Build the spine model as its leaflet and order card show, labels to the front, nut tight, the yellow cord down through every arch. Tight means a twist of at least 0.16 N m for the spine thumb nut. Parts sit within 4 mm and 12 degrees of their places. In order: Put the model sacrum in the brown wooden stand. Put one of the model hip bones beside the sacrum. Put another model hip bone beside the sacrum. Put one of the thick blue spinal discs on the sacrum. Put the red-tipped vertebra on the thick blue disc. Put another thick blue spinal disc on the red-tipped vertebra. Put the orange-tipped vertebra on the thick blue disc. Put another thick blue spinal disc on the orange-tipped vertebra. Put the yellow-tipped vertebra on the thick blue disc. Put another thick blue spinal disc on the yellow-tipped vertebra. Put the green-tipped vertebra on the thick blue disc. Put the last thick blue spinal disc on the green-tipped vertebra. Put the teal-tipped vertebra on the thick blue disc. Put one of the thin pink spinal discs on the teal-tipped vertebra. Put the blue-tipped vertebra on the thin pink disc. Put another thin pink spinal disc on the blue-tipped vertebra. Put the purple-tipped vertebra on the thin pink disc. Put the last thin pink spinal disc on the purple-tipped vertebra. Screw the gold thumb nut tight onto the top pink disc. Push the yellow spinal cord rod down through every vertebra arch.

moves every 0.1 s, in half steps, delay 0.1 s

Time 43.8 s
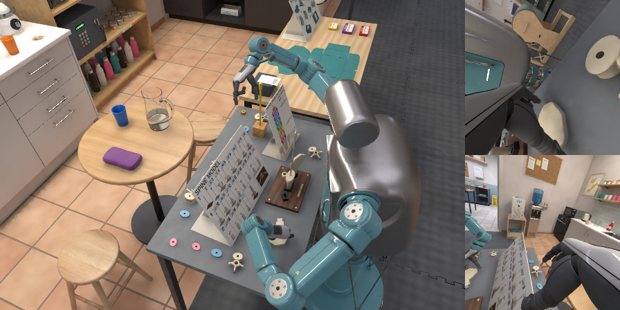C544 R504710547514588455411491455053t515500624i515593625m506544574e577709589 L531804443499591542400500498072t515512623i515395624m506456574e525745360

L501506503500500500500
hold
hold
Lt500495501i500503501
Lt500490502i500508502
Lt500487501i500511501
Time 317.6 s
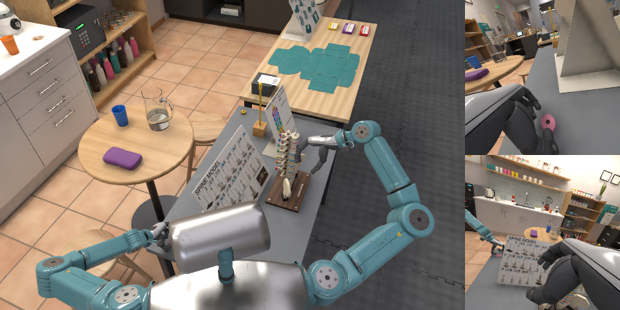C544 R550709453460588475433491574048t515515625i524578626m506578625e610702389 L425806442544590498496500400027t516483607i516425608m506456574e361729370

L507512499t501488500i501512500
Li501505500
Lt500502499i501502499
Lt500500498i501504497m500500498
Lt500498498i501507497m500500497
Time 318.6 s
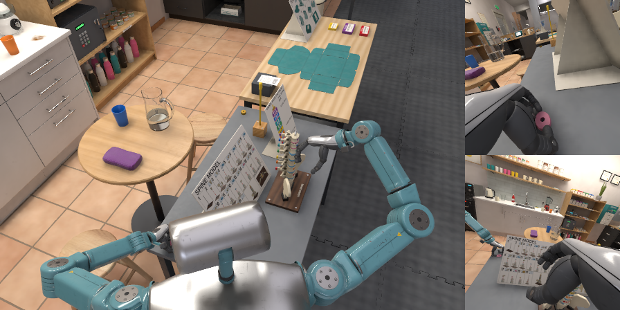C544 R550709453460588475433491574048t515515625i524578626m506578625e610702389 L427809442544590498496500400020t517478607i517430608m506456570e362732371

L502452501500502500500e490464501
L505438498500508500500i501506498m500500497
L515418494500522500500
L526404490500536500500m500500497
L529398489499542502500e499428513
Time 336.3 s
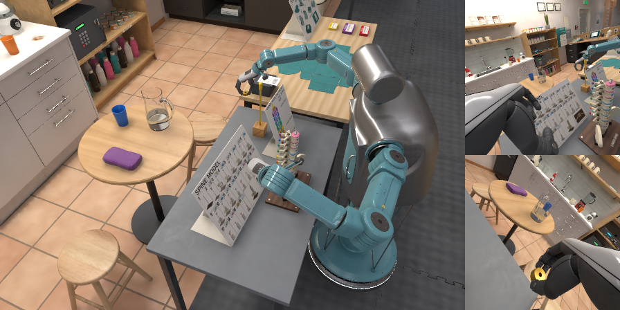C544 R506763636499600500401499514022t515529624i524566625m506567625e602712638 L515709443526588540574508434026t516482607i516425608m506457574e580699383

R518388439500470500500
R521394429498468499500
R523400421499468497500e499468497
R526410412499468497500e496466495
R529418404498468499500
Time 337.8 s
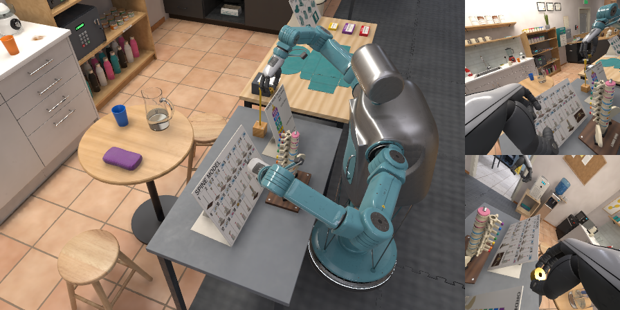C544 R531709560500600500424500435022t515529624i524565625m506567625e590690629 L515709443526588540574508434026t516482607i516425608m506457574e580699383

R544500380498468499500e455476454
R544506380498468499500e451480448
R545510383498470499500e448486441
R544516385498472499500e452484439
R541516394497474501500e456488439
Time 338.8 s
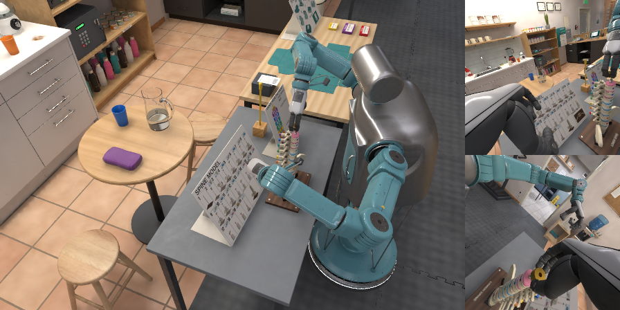C544 R550714508500600500460500408022t515529624i524565625m506567625e568683601 L515709443526588540574508434026t516482607i516425608m506457574e580699383

hold
hold
R500500500
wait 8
R501498503
R501496503497500501500
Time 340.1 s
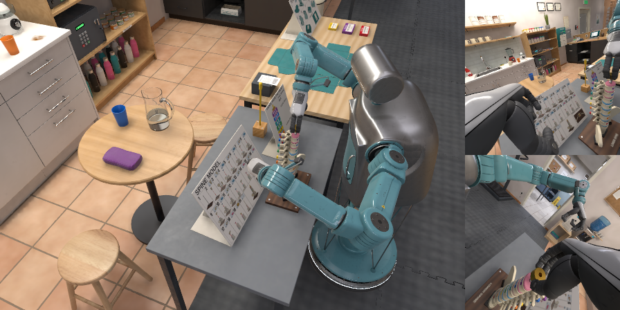C544 R551715508500600500460500408022t515529624i524565625m506567625e567683600 L515709443526588540574508434026t516482607i516425608m506457574e580699383

R499498502497506501500
R499504502499516502500
R500510500500524500500
R500512500500528500500
R500510500500530500500
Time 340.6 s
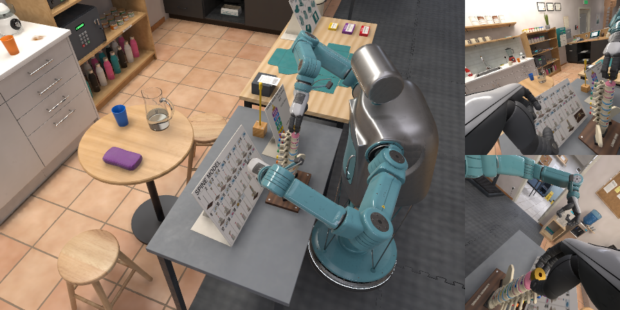C544 R551716508499600499449499414022t515529624i524565625m506567625e568681601 L515709443526588540574508434026t516482607i516425608m506457574e580699383

R500510500500528500500
R501510498500528500500
R502514501502528501500
R502510501502522501500e506480490
Re506484497
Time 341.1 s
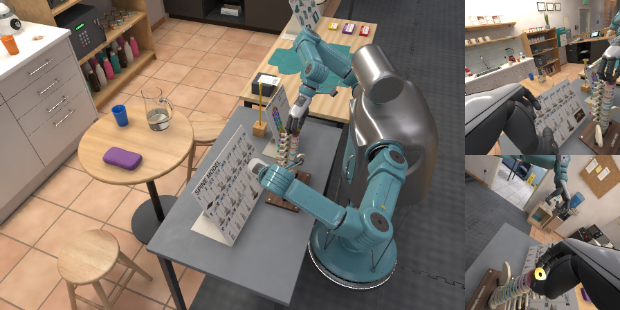C544 R550719508499600499429499430022t515530624i524566625m506567625e570677599 L515709442526588540574508434026t516482607i516425608m506457574e580699383

hold
R501502503
hold
R501504503501492498500t500505499i500497499m500496499
R499504502501478498500t499500500i499500500m500499500
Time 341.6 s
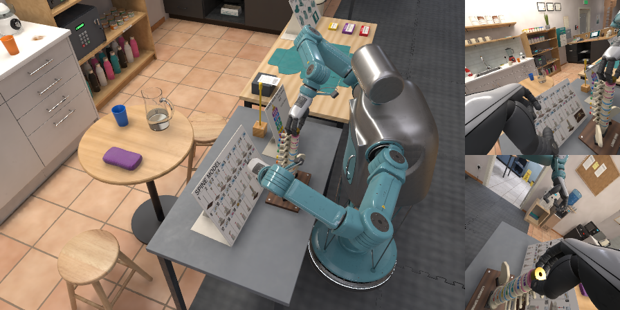C544 R550719508498600500427499431022t515530624i524566625m506568625e570675598 L515709442526588540574508434026t516482607i516425608m506457574e580699383

R499506502501466498500t500499500i500501500m500501500
R497506501501462498500t500499500i500502500m500502500
R497506501499460497500t500498500i500502500m500502500
R497504501499460497500
R511504501501470498500m500499500
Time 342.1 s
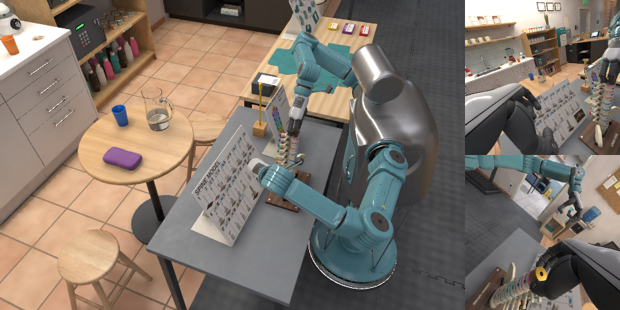C544 R550720508500600500452500412028t515527624i524569625m506570625e568682601 L515709443526588540574508434026t516482607i516425608m506457574e580699383

R538502505i500499500
R523500515i500499500
R466500532
R433500522m500490498e496518507
R437502490m499488497e486502476
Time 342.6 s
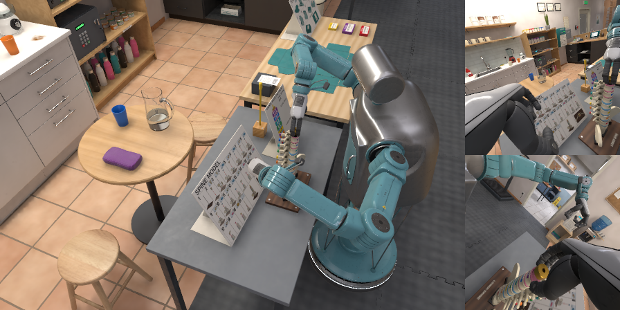C544 R549720511501600500461500408033t515527624i526576626m506574626e568686603 L516709442526588540574508434026t516482607i516425608m506457574e580699382

R490502460i498492499m500497499
R554498448t500499500i500498500m500501500
R575498476t500498500
R563500515t509505500i500501500
R507500545t505505500
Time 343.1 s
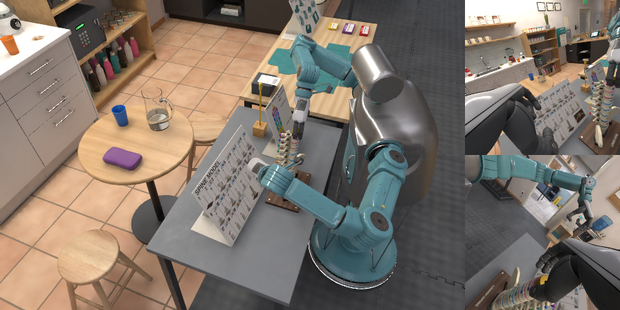C544 R556720506500600501460501408030t514523624i524568625m506568625e567683600 L516709442526588540574508434026t516482607i516425608m506457574e580699383

R446500552t501502500i500501500m500501500e511524538
R420502529m500496499e499516511
R434504491t499500500m499490498
R490502460i498493499
R554500448m500499500
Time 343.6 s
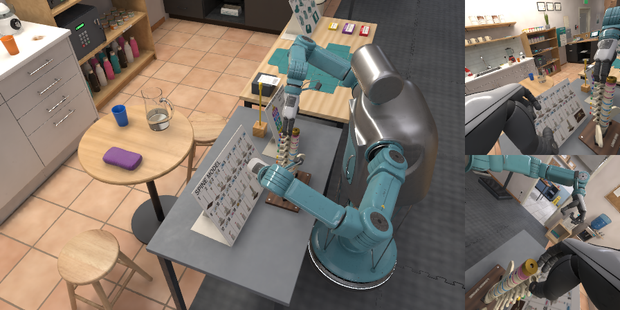C544 R544720509501600500460501408030t515525624i524570626m506569625e567686602 L515709443526588540574508434026t516482607i516425608m506457574e580699383

R576500474i500499500m500501500
R563500515t508506500
R507500545t505505499i500501500
R446500552t501501500
R420502529e497520510
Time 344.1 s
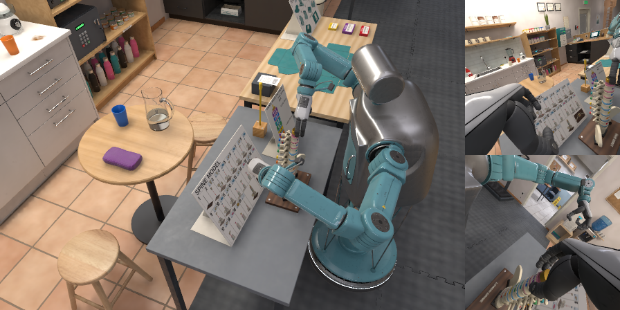C544 R554720509500600500461500408033t516525624i524569625m508577627e568684602 L516709442526588540574508434026t516482607i516425608m506457574e580699383

R434504491m499489498e486502476
R490502460i499492499m500496499
R554498448i500498500m500499500
R576498474m500501500
R560498515 L502500501
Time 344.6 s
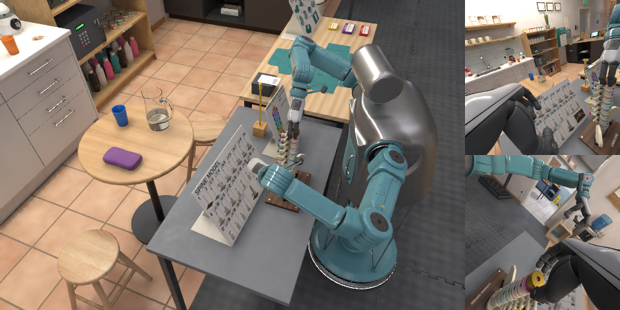C544 R551720504501600501460501408036t510517625i524569625m506568625e566684598 L515709443526588540574508434026t516482607i516425608m506457574e580699383

R505500544t504505499
R446502552t501502500
R423502528e497520510
R437504490m499490498e486502476
R490502460i498493499
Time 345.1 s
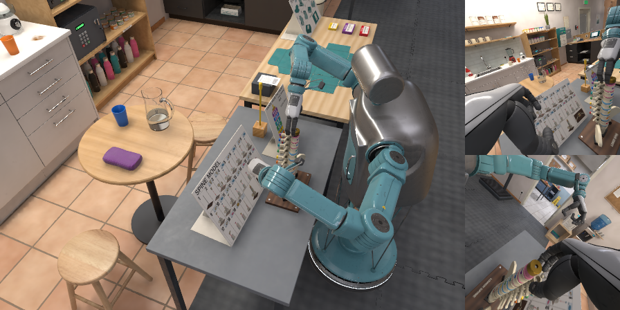C544 R544720510501600500460501408031t515525625i524571626m506570625e567686602 L515709443526588540574508434026t516482607i516425608m506457574e580699383

R552500449m500499500
R574500475i500499500
R560500515i500501500m500501500
R507500545t504505499i500501500
R446500552t501501499
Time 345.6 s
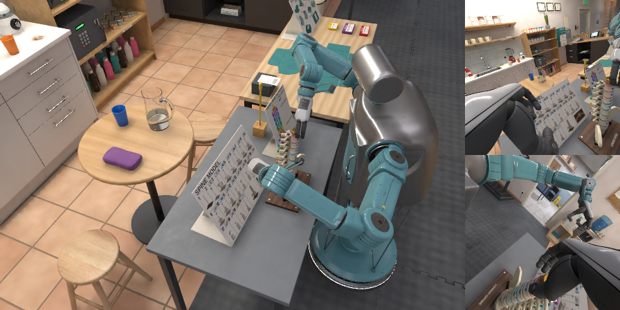C544 R556720507500600500460501408030t515524625i524569625m507570625e567683600 L516709442526588540574508434026t516482607i516425608m506457574e580699383

R423502528e496520507
R437504490m498489498e484506475
R490502460i499492499m500497500e481490460
R553498447i500498499e492476466
R574498475e506474490
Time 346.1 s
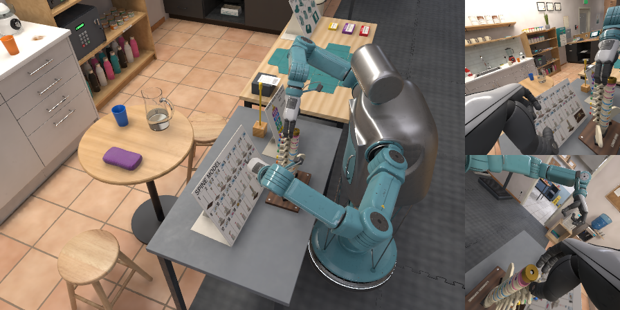C544 R548720505501600501460501408035t509518624i524568625m507569625e565684598 L515709443526588540574508434026t516482607i516425608m506457574e580699383

R562500516t507506500i500501500e519486524
R507500545t504506500
R447500550t501502501
R421502527
R436504492t499499500m498490497 L496502503500500500500
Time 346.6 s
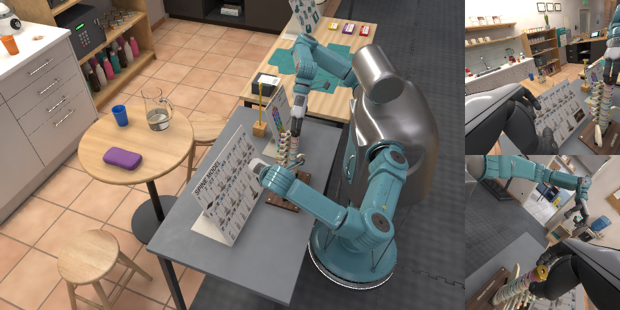C544 R549720510500600500461500408035t516525625i525576626m507575627e568685604 L516709442526588540574508434026t516482607i516425608m506457574e580699382

R490502460i499493500m499497499
R554500448i500498500e495470468
R574500475m500501500e508470493
R560500515t508507500
R507500545
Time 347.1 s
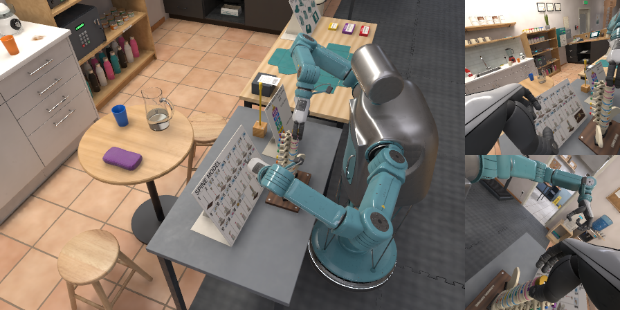C544 R555720506500600501460501408031t514523625i524569625m506569625e567682600 L516709443526588540574509434026t516482607i516425608m506457574e580699383

R446500552t501502500
R423502528
R437504490m499489498
R490502460i498493499m500496500
R552500449i499498500m500499500
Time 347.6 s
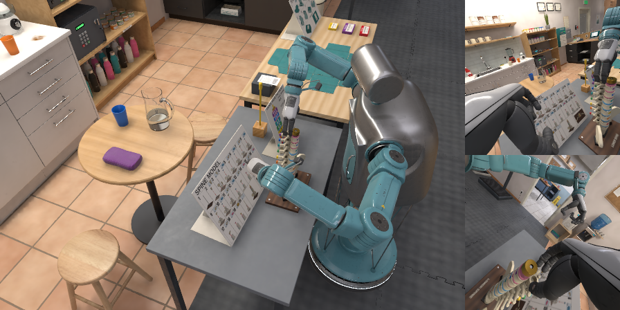C544 R544720509501600500460501408030t515525625i524570625m506569625e566687602 L515709443526588540574508434026t516482607i516425608m506457574e580699382

R574500475m500501500e508470493
R562500516i500501500e521482528
R507498545t504505499e519508543 L501500498
R447500550t501501500e508530539
R421502527e494528510
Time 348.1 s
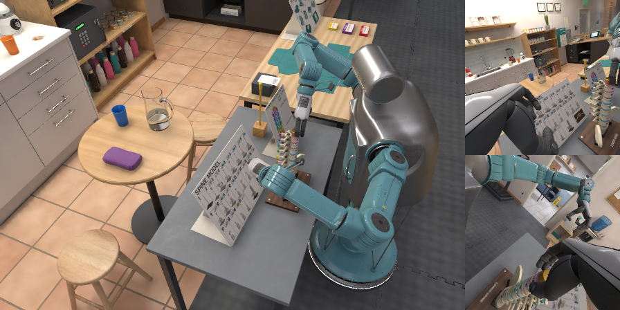C544 R554720509500600500461500408034t516525624i524569625m508577627e568683602 L516709442526588540574508434026t516482607i516425608m506457574e580699382

R437504490m498490498e482508474
R490502460i499493499e483490461
R552500449i500498500m500499500e493474464
R575500476m500501500
R562500516t507507499
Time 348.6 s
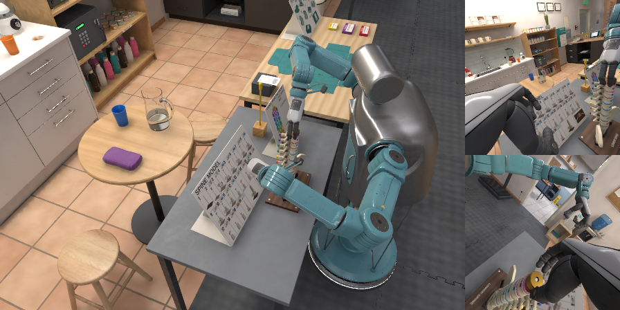C544 R551720504501600501460501408037t510517625i524569625m506569625e566684598 L515710443526588540574508434026t516482607i516425608m506457574e580699383

R529498534
R510500524t501501500
hold
Rm500495499
Rm500494499
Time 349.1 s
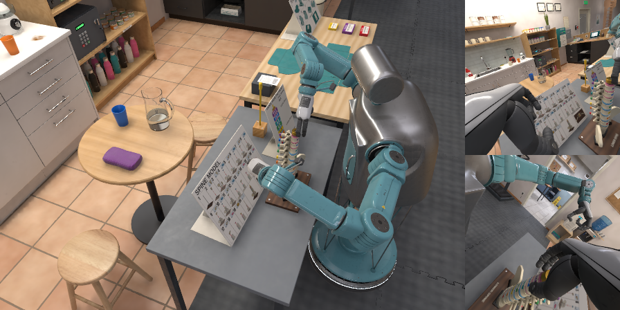C544 R557720508500600500460500408032t515524625i524569626m506574626e568683603 L516709442526588540574508434026t516482607i516425608m506457574e580699382

R476502514m500493499
R435502530m500493499
R416502524m499491498
R433504492m498486497e484504475
R490502460i498493499m499497499
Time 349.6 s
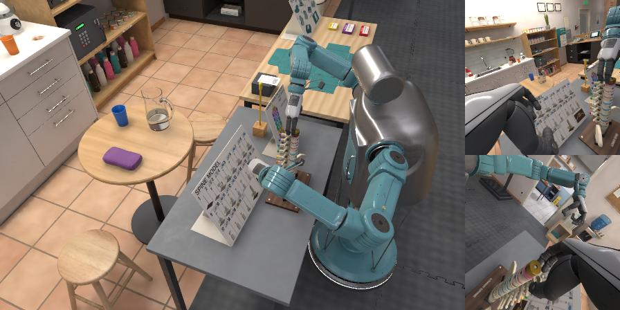C544 R545720511501600500461501408031t516524625i525572626m507567625e567687603 L515709443526588540574508434026t516482607i516425608m506457574e580699382

R554498448i499498500m500503501
R576500474
R560500515t506507500
R505500544t503505499m500501500
R446500552t500502500e513522539
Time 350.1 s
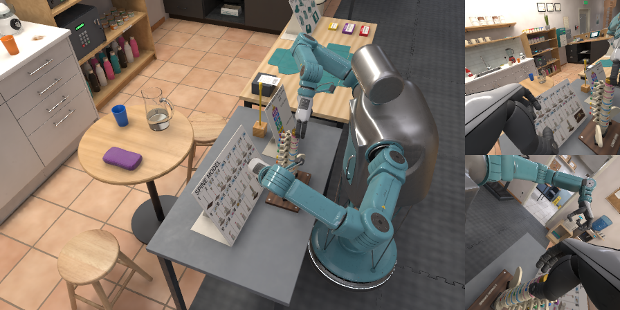C544 R555720508500600500461500408031t515524625i523569626m507573626e568684602 L516709442526588540574508434026t516482607i516425608m506457574e580699382

R422502529i500501500e499518511
R436504492t500499500m498490497
R488504459i499493499m499497499
R553500447
R575498476i500499500
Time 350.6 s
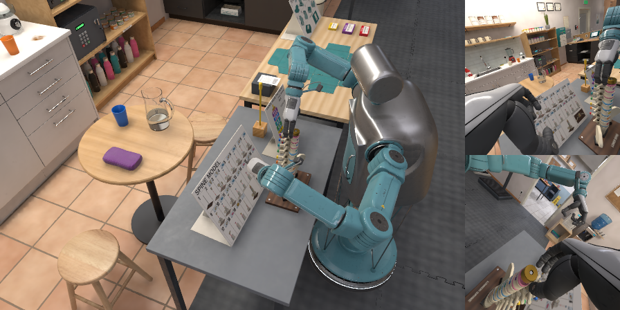C544 R546720506501600501460501408032t512522625i524569626m506569625e566686599 L515709443526588540574508434026t516482607i516425608m506457574e580699383

R562498516t508506500
R507500545t504506500e519508543
R446502552t501502500e513518537
R420502529m500496499
R434502491m499489498
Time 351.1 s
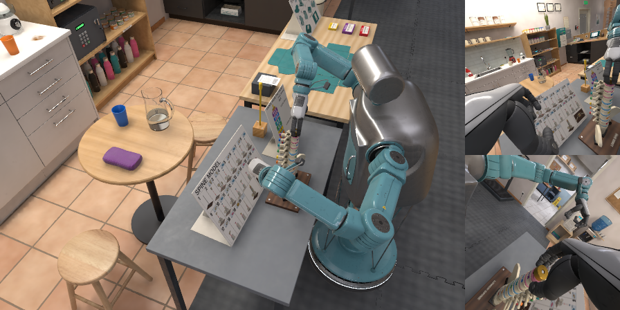C544 R548720511500600500461500408034t516525625i526576627m506572626e568686603 L516709442526588540574509434026t516482607i516425608m506457574e580699382

R487504463i498493498m500496499
R552500449m500499500
R561498472m500501500
R526500510i500501500
R490498526t510508499
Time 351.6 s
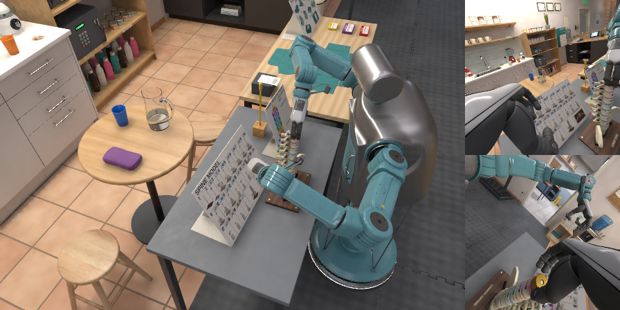C544 R552720505501600501461501408033t512520625i524569625m506569625e566684598 L515709443526588540574508433026t516482607i516425608m506457574e580699383

R484502521t502503499
Rt500501500
Rt499499500
hold
Rt499504500i500496500m500495500
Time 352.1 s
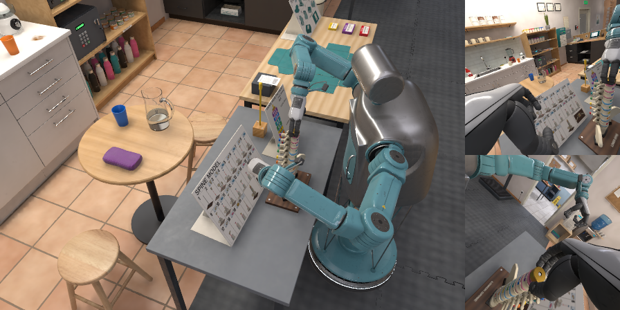C544 R550720508501600500460501408030t516525624i524569625m506569625e567685601 L516709443526588540574508434026t516482607i516425608m506457574e580699382

Rt500510500i500490500m500490500
R501500498500502500500t500503500i499500500m500499500
R500500500500504500500t501509497i499498499m500497498
R502500501500508500500t502520493i499494497m499493495
R500500500500514500500t503523492i499490497m499490495
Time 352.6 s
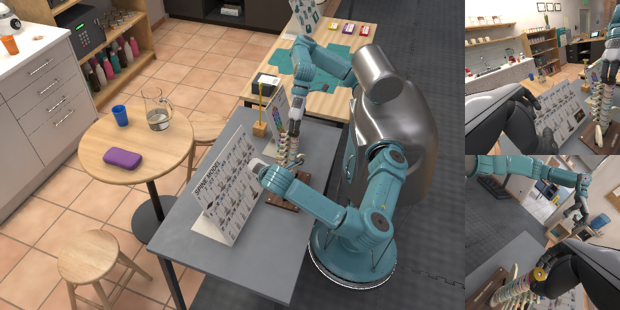C544 R550720508501600500458501409024t515528624i523567625m507567625e567685601 L515709443526588540574508434026t516482607i516425608m506457574e580699382

R500498500500522500500m499489496
R500498500500526500500t504523492i498488497m500487496e511472497
R498498499499528502500
R498498499499530502500i498489497
R497498501500530500500
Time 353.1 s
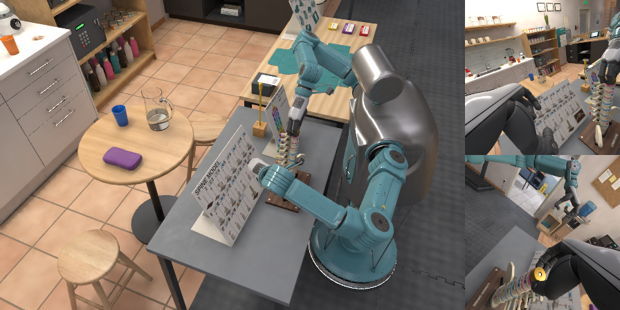C544 R550720508500600500440500420022t512529624i524565625m507566625e569680600 L516709443526588540574508434026t516482607i516425608m506457574e580699382

R497500501500528500500
R497498501500524500500
R496498503502518501500t510524492i498491497
R496498503502514501500
R496498503500512500500
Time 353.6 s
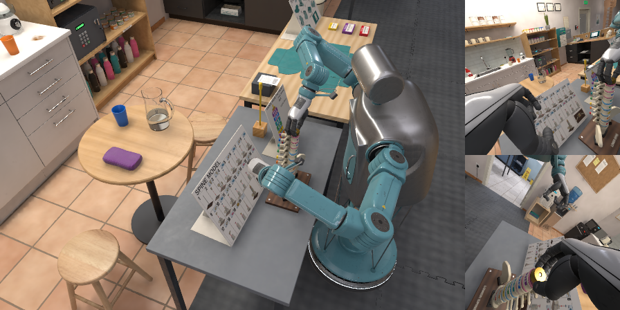C544 R550720508500600500425500434020t510530623i525564625m507566625e570675598 L516709443526588540574508434026t516482607i516425608m506457574e580699382

R500500500500498500500t512524492
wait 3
Rt512524491i497490497
Rt511520493i498492497m499489495
R500500500500500500500t504509498i499496499m499495498
R500500500500496500500t499500500i500501500m500501500
